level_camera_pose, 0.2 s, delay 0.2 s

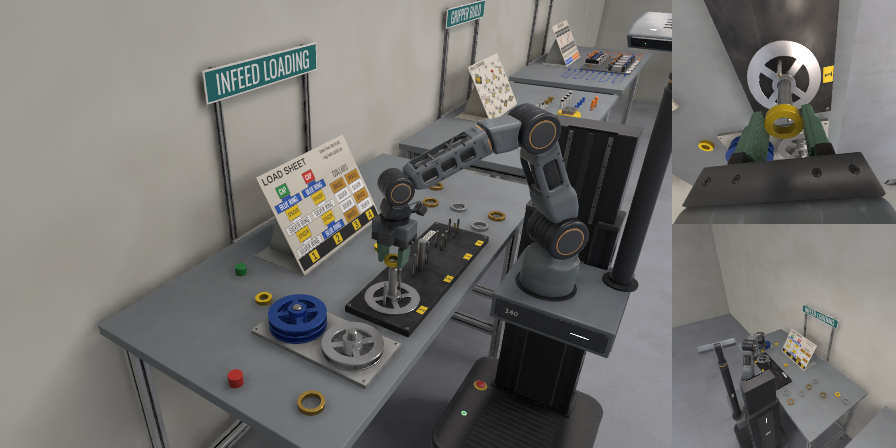R 130 680 1075, 1 100 0, 82 -1 -57, 42. Base. Camera 824, -1 48 88, 100 1 0
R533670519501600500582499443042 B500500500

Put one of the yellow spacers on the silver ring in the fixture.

R533675519501600500582499443030
